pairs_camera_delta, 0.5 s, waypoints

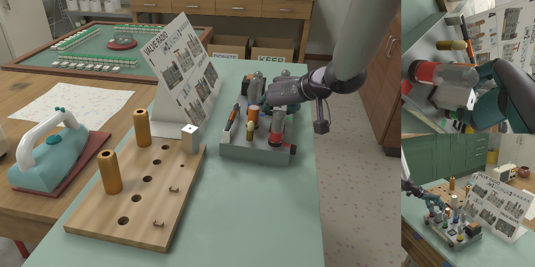R 209 -60 824, 19 27 94, -96 -14 24, 28, tips 14 25 124, 24 68 125, 6 68 125, -10 43 56, -22 42 51. Base. Camera 525, -1 -83 -56

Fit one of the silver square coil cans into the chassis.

position x=+0 y=+10 z=+6 rotation rx=-0.1 ry=+0.0 rz=-0.1 grip=-15 thumb thumb_x=+2 thumb_y=+27 thumb_z=-8 index index_x=-2 index_y=-13 index_z=-4 middle middle_x=-1 middle_y=-13 middle_z=-5 ring ring_x=+0 ring_y=+0 ring_z=+0 little little_x=+1 little_y=-1 little_z=+1 | base forward=+0 left=+0 turn_left=+0.0
